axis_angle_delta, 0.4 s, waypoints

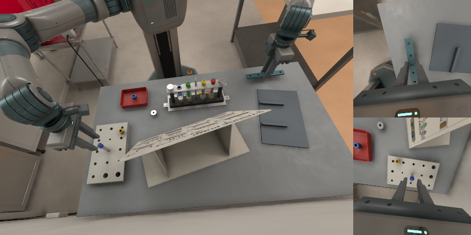R 700 -436 135, 0 0 -100, 97 -25 0, 34. L 596 348 36, -1 0 -100, 97 -25 -1, 23. Camera 992 -161 659, -47 6 -88, 32 94 -10

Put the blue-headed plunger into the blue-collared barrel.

right position: 0.0 0.2 -3.6; rotation: -0.26 -0.94 -0.24 0.1
left position: 0.0 0.0 0.0; gripper: 1.3
